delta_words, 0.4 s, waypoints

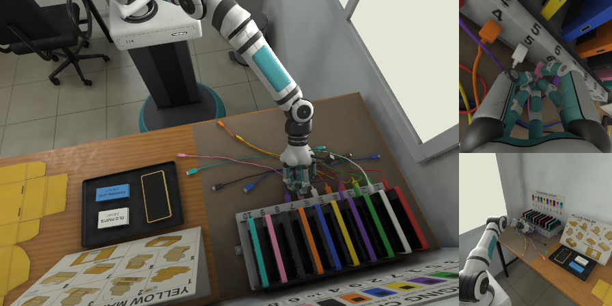R 205 750 193, 6 66 -75, -99 13 4, 6, tips 0 -14 145, 27 -9 147, 8 7 146, -4 8 151, -5 -4 150. Base. Camera 1599, -2 92 39, 100 2 0

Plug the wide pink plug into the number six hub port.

R right 1 up 1 near 7 tipaway 0 close 2t500498501i492503500m499502501r502495498l502502499 B500500500
